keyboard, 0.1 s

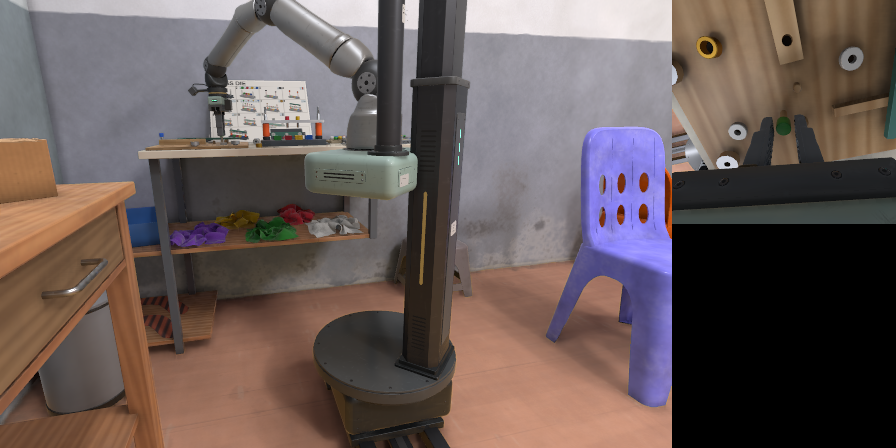R -417 24 1391, 0 100 0, -7 0 100, 22. Base. Camera 876, 0 26 97, 100 1 0

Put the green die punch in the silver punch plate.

> x22
